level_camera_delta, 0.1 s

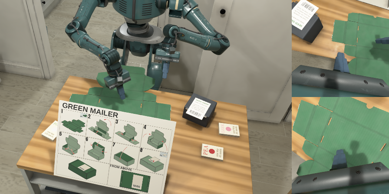R -58 969 987, 25 95 -19, -83 11 -55, 0. L 139 895 1064, -7 88 -46, -98 1 18, 0. Base. Camera 1895, 4 70 71, 100 -5 0

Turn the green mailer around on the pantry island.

R500528502500500500500 L500500500500500500501 B500500500
